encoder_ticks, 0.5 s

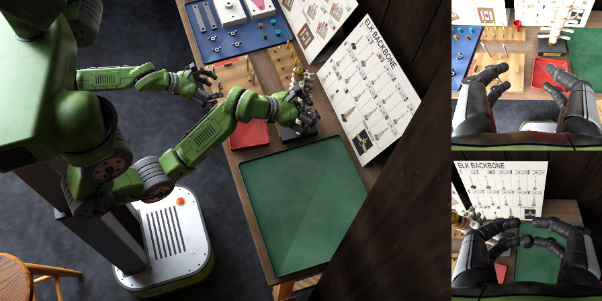R joints -13 -29 75 77 15 -83 122, 614 -109 1149, 80 4 -60, 6 -100 0, 15, tips 19 -16 131, 18 16 131, -18 18 131, -18 -18 131. L joints -17 -67 43 117 147 50 -78, 391 164 1000, 80 0 -60, 0 -100 0, 60, tips 18 38 147, 18 -38 147, -18 -38 146, -18 37 146. Torso joints 818. Base. Camera 270 -706 2196, 7 47 -88, 96 -28 -7
1899,1720,2898,2919,2221,1109,3440,15,19,-16,131,18,16,131,-18,18,131,-18,-18,131,1853,1281,2538,3382,3716,2617,1164,60,18,38,147,18,-38,147,-18,-38,146,-18,37,146,818,0,0,2048

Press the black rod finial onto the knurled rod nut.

1731,1879,2961,2777,2128,951,3650,16,19,-16,131,18,16,131,-18,10,127,-18,-10,128,1854,1280,2538,3382,3718,2617,1163,60,18,38,147,18,-38,147,-18,-38,146,-18,38,146,818,0,0,2048
